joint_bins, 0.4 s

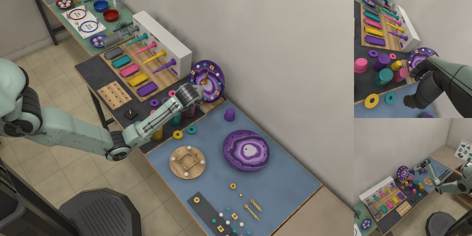R joints 16 27 100 27 -98 -48, 675 -66 187, 8 -10 -99, 76 65 0, 58, tips 20 18 149, 31 95 150, 8 95 150, -13 48 80. Torso joints 675. Base. Camera 131 -614 1210, 36 44 -82, 78 -63 1

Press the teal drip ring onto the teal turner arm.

134 130 122 132 128 132 128 128 128 128 128 128 128 128 128 128 128 128 128 128 128 128 128
